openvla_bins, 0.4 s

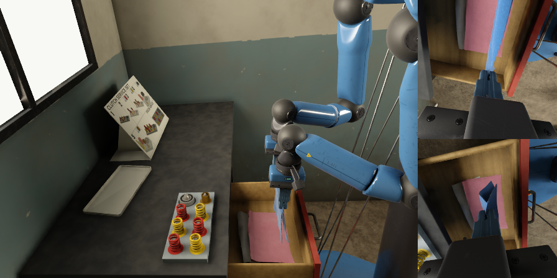R 237 106 1138, 0 88 48, 100 4 -7, 2. L 222 193 980, 0 88 48, 100 4 -7, 2. Base. Camera 1545, -9 -87 -48

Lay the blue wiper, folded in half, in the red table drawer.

148 155 141 127 135 117 0 148 155 141 127 134 116 0 128 128 128
